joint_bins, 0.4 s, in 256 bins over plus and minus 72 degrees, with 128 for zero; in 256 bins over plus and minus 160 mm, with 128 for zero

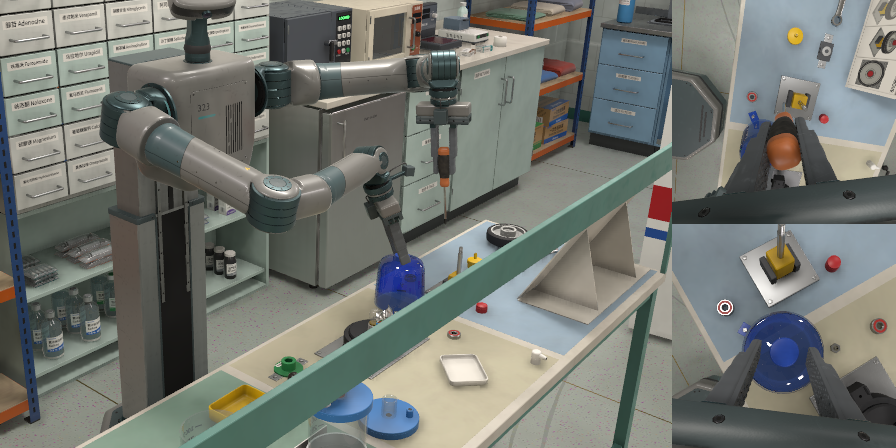R joints 77 0 -89 97 -118 78 46, 539 208 136, 21 28 -94, 79 -61 -1, 56. L joints 91 62 -74 114 -88 103 163, 548 368 318, 10 2 -100, 93 35 10, 29. Torso joints 735. Base. Camera 1623 -1442 1020, -57 73 -38, 78 63 3

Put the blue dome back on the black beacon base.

128 128 128 128 128 128 128 102 128 128 128 128 128 128 128 38 128 128 128 128
